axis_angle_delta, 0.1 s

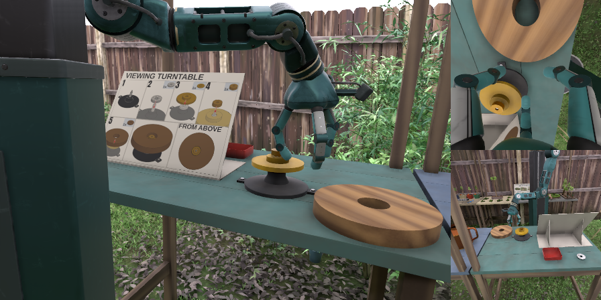R 111 -442 105, 3 -7 -100, -48 88 -8, 72, tips 0 -48 153, 38 22 153, -36 21 152. Base. Camera -452 -240 239, 97 -7 -22, -6 -100 3

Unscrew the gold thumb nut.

position: 4.8 1.6 1.1; rotation: 0.88 0.47 0.00 3.0; gripper: 5.4; thumb: 0.0 1.2 0.0; index: -1.0 -0.6 0.0; middle: 0.4 -0.2 0.0
